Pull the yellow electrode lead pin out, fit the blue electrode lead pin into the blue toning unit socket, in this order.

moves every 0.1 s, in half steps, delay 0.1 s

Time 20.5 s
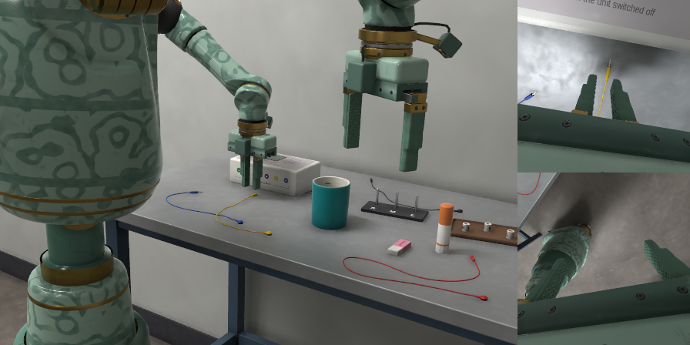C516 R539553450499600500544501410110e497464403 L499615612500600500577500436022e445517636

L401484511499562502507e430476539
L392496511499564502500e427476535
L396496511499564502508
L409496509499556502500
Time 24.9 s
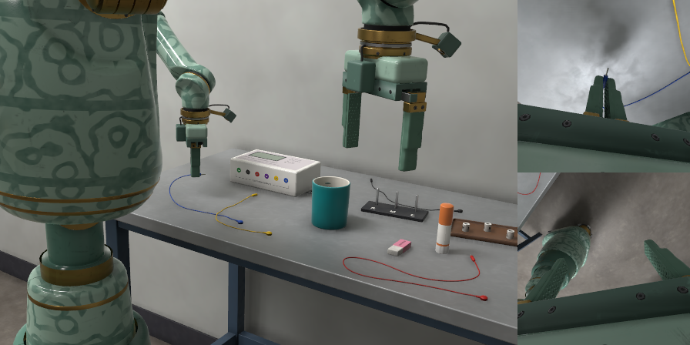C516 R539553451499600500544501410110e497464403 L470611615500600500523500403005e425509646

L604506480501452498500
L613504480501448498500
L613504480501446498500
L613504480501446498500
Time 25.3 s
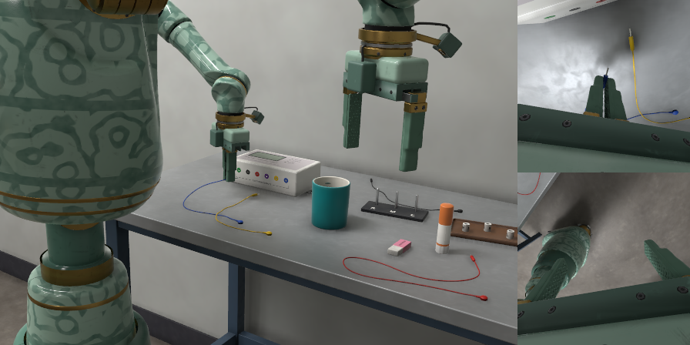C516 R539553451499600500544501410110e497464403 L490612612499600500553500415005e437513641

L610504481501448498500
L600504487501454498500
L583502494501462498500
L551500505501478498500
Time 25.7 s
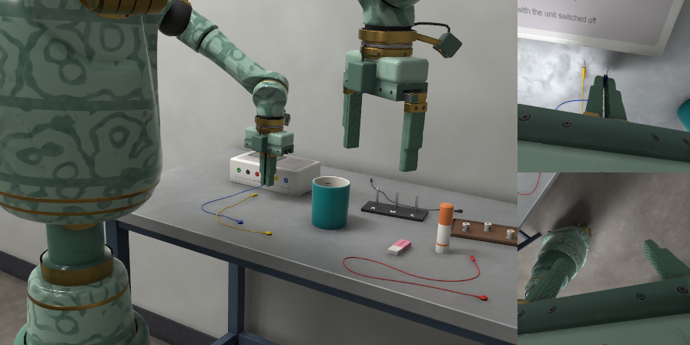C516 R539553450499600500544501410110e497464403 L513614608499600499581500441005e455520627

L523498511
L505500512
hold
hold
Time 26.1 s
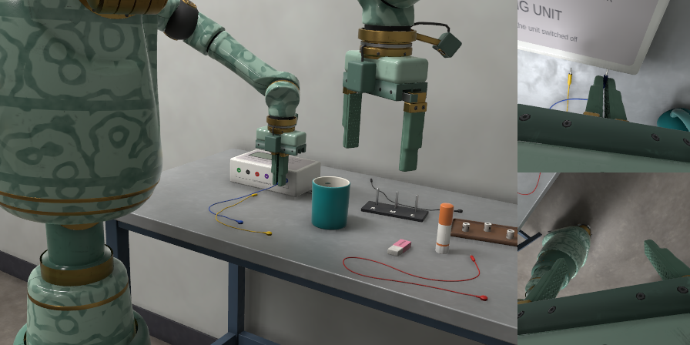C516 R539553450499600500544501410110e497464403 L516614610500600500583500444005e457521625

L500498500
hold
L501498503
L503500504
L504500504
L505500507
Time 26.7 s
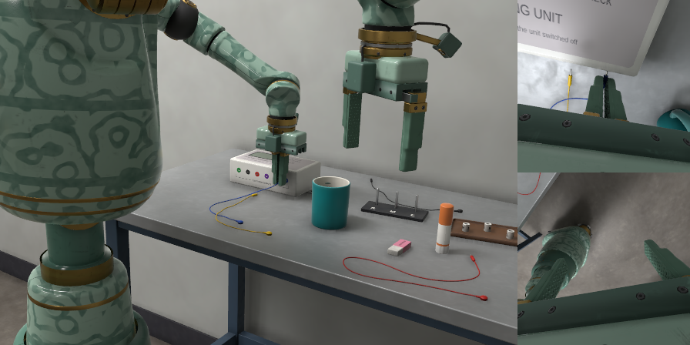C516 R539553451499600500544501410110e497464403 L517613610500600500583500444005e457521625

L505498509
L505498509
hold
hold
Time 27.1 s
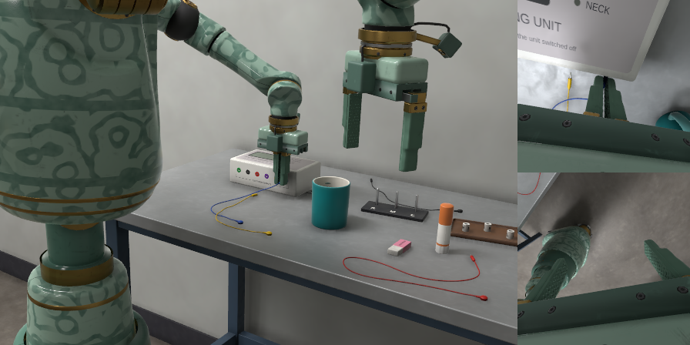C516 R539553450499600500544501410110e497464403 L518614611500600499583500444005e457521624

L503498504
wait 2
L505498507
L509498513
L511498514
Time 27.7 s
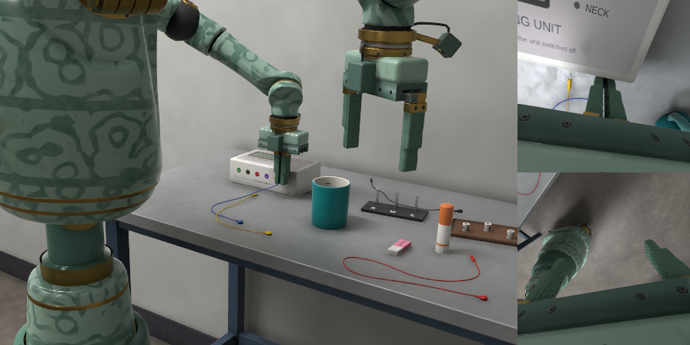C516 R539553450499600500544501410110e497464403 L518614612499600499583500444005e458521624

L512498517
hold
hold
hold
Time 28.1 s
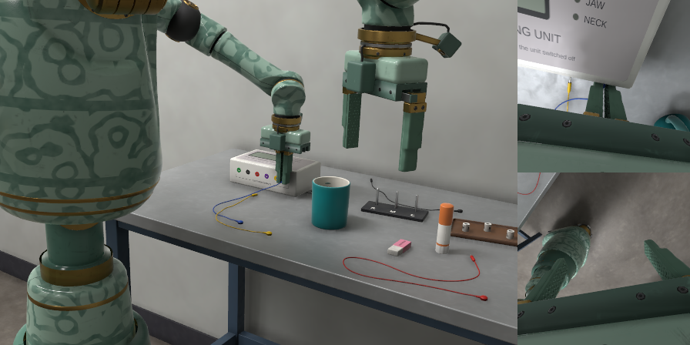C516 R539553450499600500544501410110e497464403 L519614613499600499583500444005e458522623

L503498504
L500498500
hold
hold
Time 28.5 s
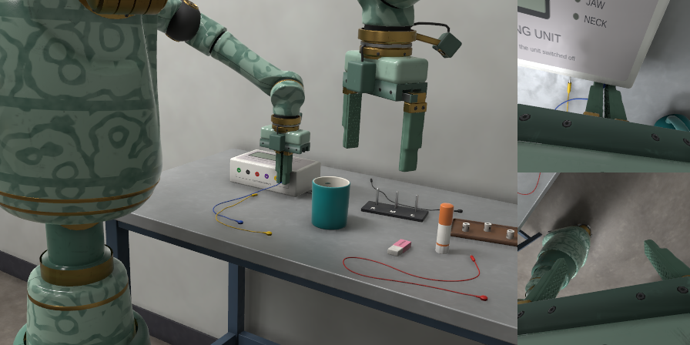C516 R539553451499600500544501410110e497464403 L519614613500600500583500444005e458521624

L500498500
hold
L500498500500500500515
hold
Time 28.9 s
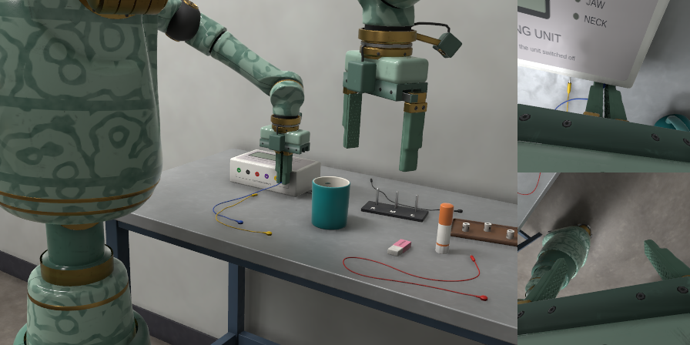C516 R539553451499600500544501410110e497464403 L519614613500600500583500444005e458521624

hold
hold
L498498499
L498490499
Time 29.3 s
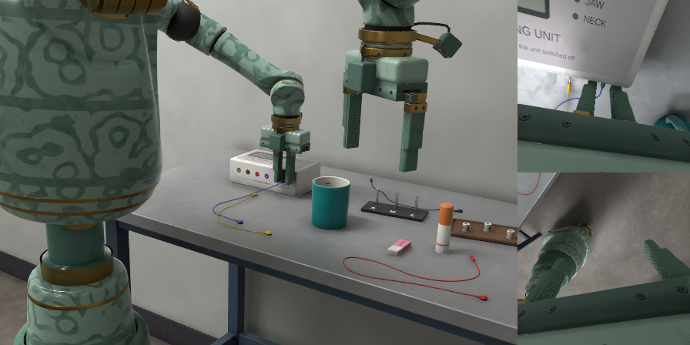C516 R539553450499600500544501410110e497464403 L519613613500600500583500444020e458521624

L498478499500500500505
L497460496
L496446496500500500510
L497434496
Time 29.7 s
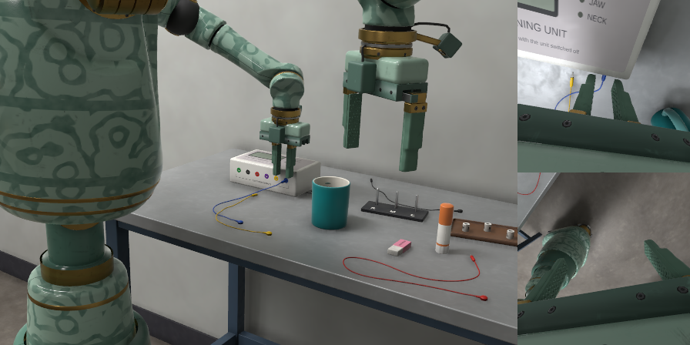C516 R539553451499600500544501410110e497464403 L518607612500600500583500444035e457518626

L496432498500500500505
L497440496
L497452496
L498472499
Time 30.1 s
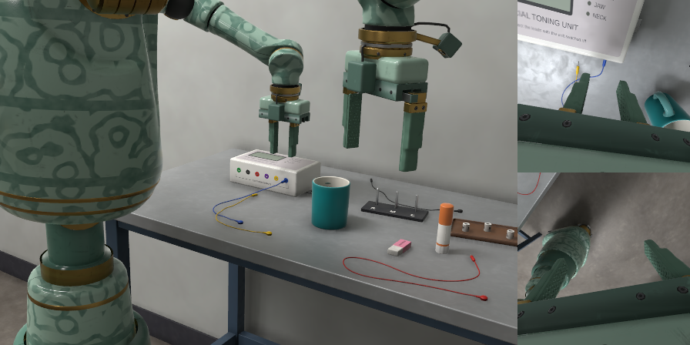C516 R539553450499600500544501410110e497464403 L518593612501600500583499444040e455508631

hold
hold
hold
hold
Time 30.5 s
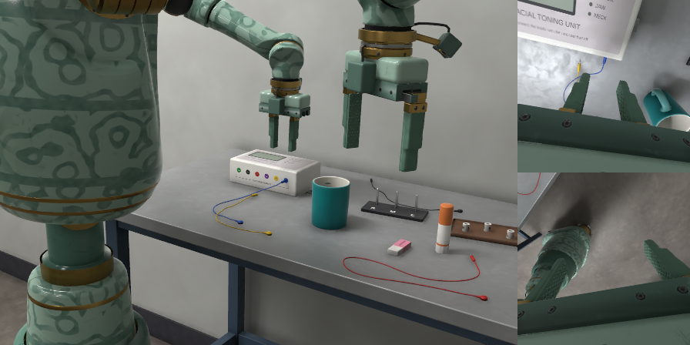C516 R539553451499600500544501410110e497464403 L518592612500600500583500444040e455507631

hold
hold
hold
hold
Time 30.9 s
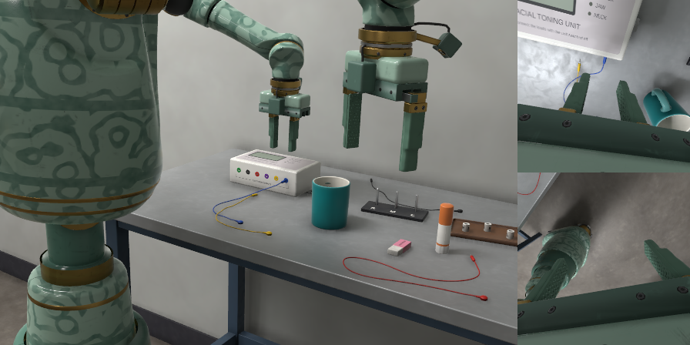C516 R539553451499600500544501410110e497464403 L518592612500600500583500444040e455507631

hold
hold
hold
hold
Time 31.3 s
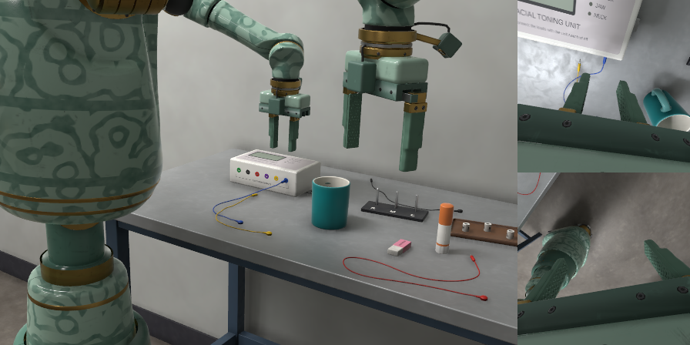C516 R539553451499600500544501410110e497464403 L518592612500600500583500444040e455507631

done
